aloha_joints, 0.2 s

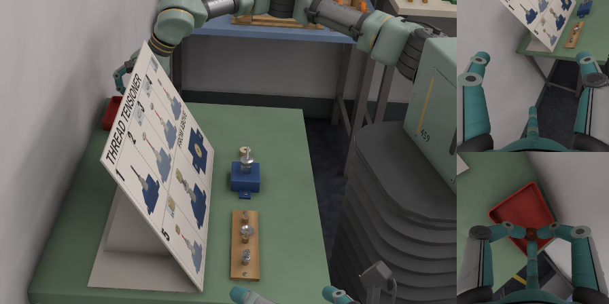R joints 102 51 -105 77 -119 76 -100, 662 -412 54, 44 -8 -89, 26 -94 22, 20, tips 0 -21 132, 15 7 132, -15 7 132. L joints -25 126 -8 82 2 75 144, 514 414 207, 45 -77 -44, -85 -52 4, 142, tips 0 82 147, 71 -41 147, -71 -41 147. Torso joints 266. Base. Camera 679 816 742, -17 -81 -56, -98 17 5
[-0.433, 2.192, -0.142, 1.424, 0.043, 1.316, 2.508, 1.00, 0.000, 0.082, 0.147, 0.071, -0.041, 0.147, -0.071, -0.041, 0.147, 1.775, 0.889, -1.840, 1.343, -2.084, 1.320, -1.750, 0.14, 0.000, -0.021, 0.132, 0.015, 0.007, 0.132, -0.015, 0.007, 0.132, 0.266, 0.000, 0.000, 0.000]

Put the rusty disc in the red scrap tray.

[-0.431, 2.191, -0.143, 1.425, 0.042, 1.316, 2.508, 1.00, 0.000, 0.082, 0.147, 0.071, -0.041, 0.147, -0.071, -0.041, 0.147, 1.725, 0.849, -1.823, 1.253, -2.079, 1.251, -1.771, 0.04, 0.000, -0.015, 0.128, 0.007, 0.004, 0.126, -0.008, 0.002, 0.127, 0.266, 0.000, 0.000, 0.000]
